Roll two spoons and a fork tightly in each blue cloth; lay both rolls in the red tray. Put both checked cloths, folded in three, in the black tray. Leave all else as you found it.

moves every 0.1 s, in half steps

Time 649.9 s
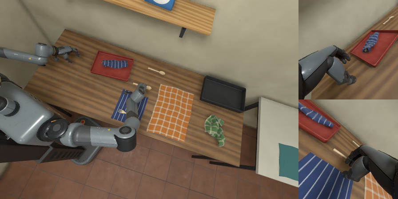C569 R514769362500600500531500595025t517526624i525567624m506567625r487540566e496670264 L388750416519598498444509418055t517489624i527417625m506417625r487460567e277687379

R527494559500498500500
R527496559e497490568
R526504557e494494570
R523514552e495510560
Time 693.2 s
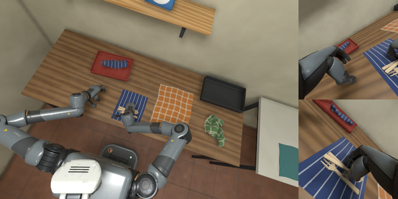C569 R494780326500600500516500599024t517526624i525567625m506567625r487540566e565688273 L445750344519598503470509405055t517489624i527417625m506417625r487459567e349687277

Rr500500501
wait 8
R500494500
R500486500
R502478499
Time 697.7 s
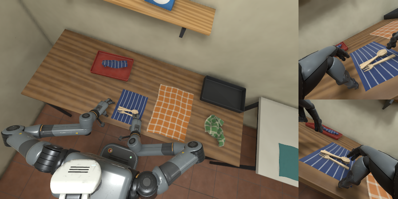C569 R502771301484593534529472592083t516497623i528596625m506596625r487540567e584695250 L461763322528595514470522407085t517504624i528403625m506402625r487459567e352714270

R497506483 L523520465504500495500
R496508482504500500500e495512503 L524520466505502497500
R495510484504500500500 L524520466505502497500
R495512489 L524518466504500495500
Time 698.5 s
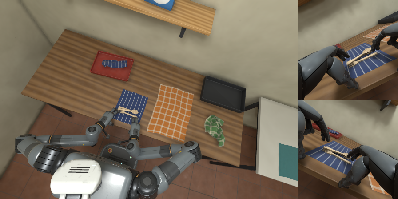C569 R501776296485592537529469590083t516497623i528596625m506596625r487540567e582702251 L470772307533592520471530409085t517504624i528403625m506402625r487459567e358730261

R497514495 L505534481
R500514496e501516490 L500532488
R501510497e504518483 L497524492
R501506497e504516483 L500516496
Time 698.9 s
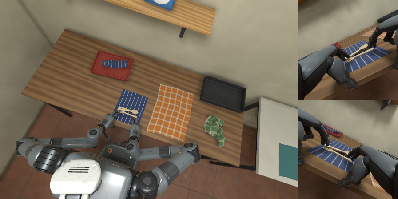C569 R501779295485592537529469590083t516497623i528596625m506596625r487540567e582705249 L470778305533592520471531409085t517504624i528403625m506402625r487459567e359732257

hold
hold
hold
R500504500 L499502498
R500506500 L499506498
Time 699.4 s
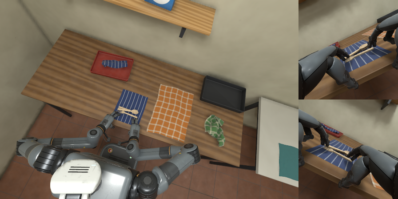C569 R501779295485592537529469590083t516497623i528596625m506596625r487540567e582706248 L470779305533592520471531409085t517504624i528403625m506402625r487459567e359732257

R500510500 L499512498
R500514500 L499516498
R500516500 L499516498
R499516498 L499516498
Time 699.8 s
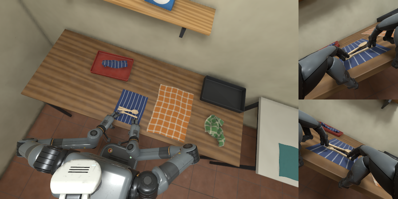C569 R501782295485592537529469590083t516497623i528596625m506596625r487540567e581708248 L470782304533592520471531409085t517504624i528403625m506402625r487459567e359733256

R499514498 L499516498
R500514500 L501516497
R500512500 L502514499
R500512500 L500512500
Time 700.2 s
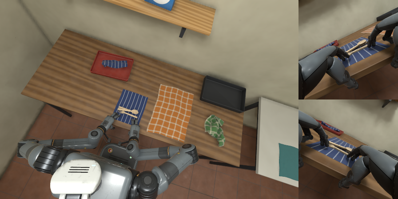C569 R501785295485592537529469590083t516497623i528596625m506596625r487540567e581710248 L470785304534592520471531409085t517504624i528403625m506402625r487459567e360734255

R500508500 L499508498
R500506500 L499506498
hold
Rm500499500
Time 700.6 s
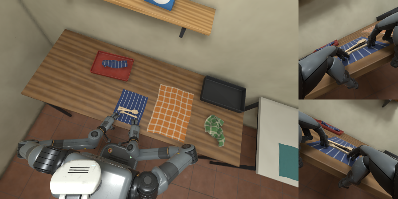C569 R501786295485592537529468590083t516497623i528596625m506597625r487540567e580710248 L470787304534592521471531409086t517504624i528403625m506401625r487459567e360734254

R500502500
hold
Rt500503500i500498500m500497500 Lt500498500i500502500m500503500
R501502497503500501500t500509500i499492500m500492500e498500504 L499502498502500499500t500492500i499508500m500508500
R499502494504500500500t500513500i499489500m500488500 L499502494503500498500t500489500i499511500m500512500
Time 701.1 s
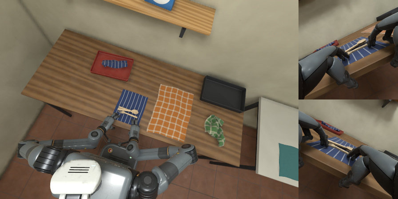C569 R501786295485591538529467590079t516500624i528594625m506597625r487540567e580711248 L470787304534592521471532410081t517502624i528405625m506403624r487459567e360734254

R497502492506500499500t500512500i499489500m500488500 L497502492506500499500t500489500i499511500m500512500
R498502489504500500500t500512500i499489500m500488500 L496502490506500499500t500489500i499511500m500512500e498498497
R498502489504500500500t500511500i499489500m500488500 L496504490503500498500t500490500i499511500m500512500
R497504492505500497500t500510500i499489500m500488500 L497504492503500498500t500490500i499511500m500512500
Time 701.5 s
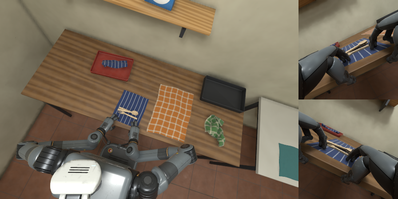C569 R500786293486590542528463588053t516514624i526579625m506588625r487540567e580712248 L470786302536590526472537411056t517488624i527420625m506412625r487459567e359734253

R497504492505500497500t500496500i500495500m500488500 L499504491506500499500t500491500i499511500m500512500
R499504491506500499500i499494500m500488500 L498506489506500499500t500491500i499506500m500512500
R499504491506500499500m500487500 L496506490506500499500t500503500i500504500m500512500
R499506491506500499500m500487499e495518489 L496506490505500497500m500513500
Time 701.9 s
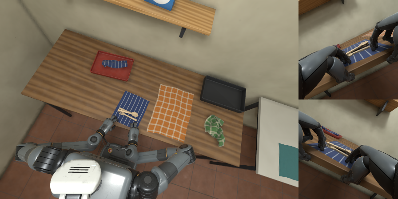C569 R500786292488587548527457586049t516511624i526571625m506582626r487540567e579715248 L469786300537588531472543414040t517480624i526430625m506418626r487459567e359734250

R496506490508500497500t501505500i500498500m500498499e496524482 L496506490507500496500t500499499i500502499m500503499
R498506489508502497500t501512499i500495499m500495498r500500498e496526482 L498508489508500497500t501490499i500504499m500503498r500500499
R498506489508502497500t501518498i499492498m500492497r500500497e494522487 L498508489508498497500t501484497i499507498m500505497r500500497
R499504491511500498500t501517498i499491498m500490498r500500497 L496504490510498496500t501484497i499507499m500508498
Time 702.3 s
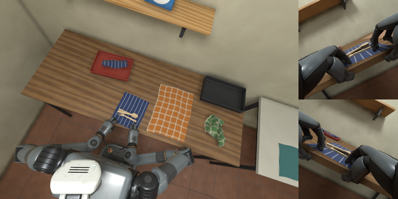C569 R500786290490584553527450583035t517521623i525567624m506578624r487540565e578720244 L469787299539584537474549417031t517475623i525434624m506421624r487459566e359734248

R499504491512500497500t501513498i499491498m500491498r500500497 L496502490512500497500t501488498i499507499m500508499r500500497
R497506492514500496500t500503500i500495500m500495500r500500497e492524486 L496504490514500496500t500495499i500505499m500504499r500500497
R496506490514500496500t500498500r500500497e492528479 L497504492516500495500t500501501i500502500m500501500r500500497
R498506489516500495500t500498501i500496500m500497501r500501498e492528479 L499504491516500495500i500502500r500500497
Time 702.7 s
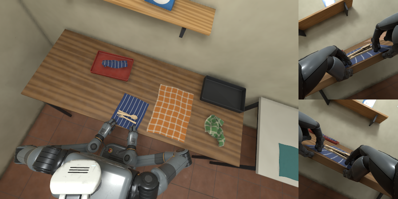C569 R499786288492578562525441577021t518529622i525563624m506571624r487540561e576724242 L468787297542578546475558423017t518466621i525438623m506427623r487459562e359734247

R499506491517500494500i500495499m500497500e491530475 L498504489517500494500m500500501r500499498
R499504491517500494500t499496501i501508500m500498501r500500506e491530470 L498502489519500493500t499509502i501492501m500504501r500500506
R499504494511500495500i501510500r500500506e494520478 L499502494514500496500i501490501m500504501r500500506
Ri501511500r500499505
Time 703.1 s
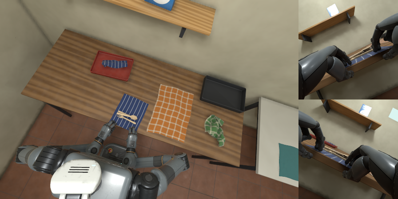C569 R499786287495571570522432570025t517526623i525565624m506570625r487541563e574729237 L468787295545571555478568430024t517472623i525434624m506429624r487459563e360735247

Ri500503500 Li500498500r500500502
Ri500499500
Ri500497500 Li500502500
R500500500t500499500i500499500m500500499
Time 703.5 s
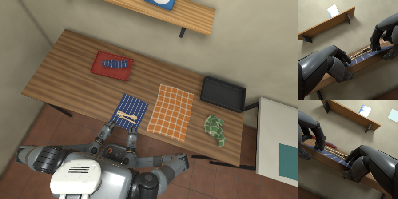C569 R499786287495571571522432570030t517524623i526571625m506570625r487540567e574730237 L468787295545570555478569431030t517476624i526430625m506430624r487460567e360735247

R500498500t500493500i501506500m500507499 L500498500t500505500i500495500m500494500
Rm500508499 L500496500t500511500i501489500m500488500
R500496500m500506500 L500494500
R500494500 L500494500m500494500
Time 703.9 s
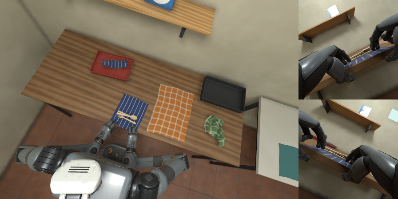C569 R499786287495571571522432570041t517519623i526576625m506576624r487540567e575729236 L468787295545570555478568431043t517483624i526423625m506423625r487460567e360735247

R500494500 L501494502498500501500
R501496502498500501500 L502496503494500501500
R501498502496500500500 L500498504492500503500
R499498503494500501500 L500500504490500504500
